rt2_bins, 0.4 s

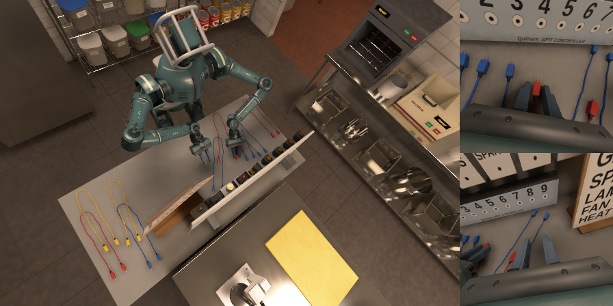R 478 -138 117, 74 1 -68, 1 -100 -1, 24. L 528 66 16, 70 -22 -68, -30 -95 1, 24. Base. Camera 775 -494 1267, -21 38 -90, 61 77 19

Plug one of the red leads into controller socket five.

0 128 128 128 128 128 128 199 128 129 128 128 128 128 255 128 128 128
